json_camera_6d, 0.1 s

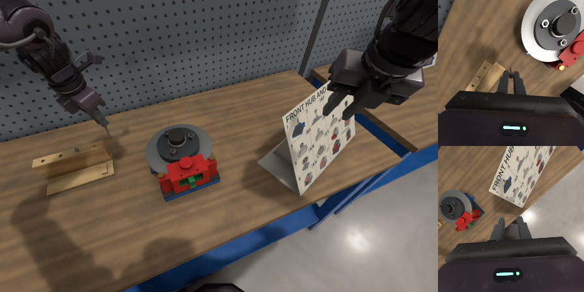R 233 -69 402, 0 38 92, 96 24 -10, 28. L -335 -72 583, 6 53 84, 83 44 -34, 11. Base. Head 0 50. Camera 653, 0 -64 -77
{"right": {"position": [0.233, -0.069, 0.402], "rotation": [0.265, -0.892, 0.366, 0.964, 0.244, -0.102], "gripper": 0.028}, "left": {"position": [-0.335, -0.072, 0.583], "rotation": [0.552, -0.723, 0.416, 0.831, 0.440, -0.340], "gripper": 0.011}, "base": [0.000, 0.000, 0.000], "head": [-0.001, 0.879]}

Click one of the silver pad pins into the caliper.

{"right": {"position": [0.233, -0.069, 0.402], "rotation": [0.265, -0.892, 0.366, 0.964, 0.244, -0.102], "gripper": 0.028}, "left": {"position": [-0.276, -0.063, 0.567], "rotation": [0.746, -0.584, 0.319, 0.659, 0.584, -0.474], "gripper": 0.000}, "base": [0.000, 0.000, 0.000], "head": [0.000, 0.879]}
